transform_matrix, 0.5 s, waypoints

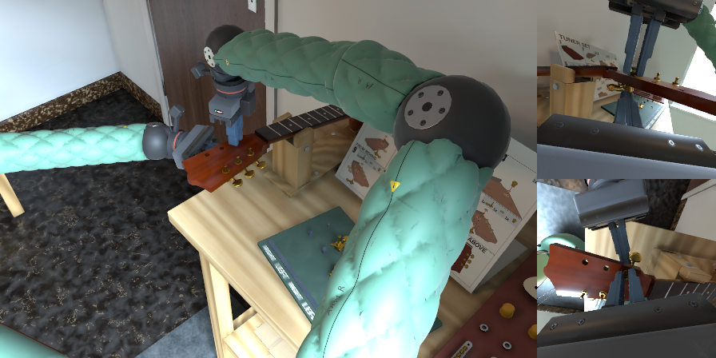R 761 144 1024, 0 -1 -100, 100 6 0, 9. L 762 155 973, 6 -98 17, -100 -6 0, 0. Base. Camera 73 -295 1719, 62 33 -71, 46 -89 -1
right matrix: -0.059 0.998 -0.001 0.761 0.998 0.059 -0.007 0.144 -0.007 -0.001 -1.000 1.024; gripper: 0.009
left matrix: -0.006 -0.998 0.056 0.762 0.170 -0.057 -0.984 0.155 0.985 0.004 0.170 0.973; gripper: 0.000
base: 0.000 0.000 0.000

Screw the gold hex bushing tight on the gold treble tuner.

right matrix: -0.949 0.316 -0.005 0.761 0.316 0.949 -0.004 0.144 0.003 -0.006 -1.000 1.025; gripper: 0.024
left matrix: -0.007 -0.998 0.056 0.761 0.182 -0.057 -0.982 0.154 0.983 0.004 0.182 0.977
